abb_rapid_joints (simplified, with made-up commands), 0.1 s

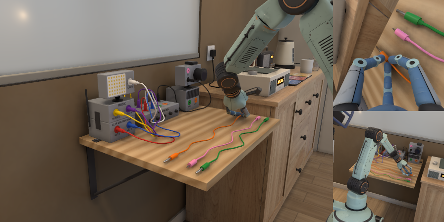R joints 16 13 113 -60 45 -60, 428 -289 20, 1 -69 -73, -2 73 -69, 8, tips 0 -18 147, 9 3 144, -8 2 143. Torso joints 21. Base. Camera 17 776 348, 58 -77 -28, -80 -60 0
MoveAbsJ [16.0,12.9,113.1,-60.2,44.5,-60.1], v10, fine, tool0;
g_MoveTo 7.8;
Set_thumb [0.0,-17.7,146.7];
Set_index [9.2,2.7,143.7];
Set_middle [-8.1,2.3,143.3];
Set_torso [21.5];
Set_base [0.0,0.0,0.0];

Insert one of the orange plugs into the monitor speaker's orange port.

MoveAbsJ [15.9,10.9,112.6,-58.1,45.9,-63.0], v100, fine, tool0;
g_MoveTo 0.0;
Set_thumb [0.0,-16.7,146.7];
Set_index [2.4,2.6,140.7];
Set_middle [0.9,-0.7,138.2];
Set_base [-0.1,0.0,0.0];
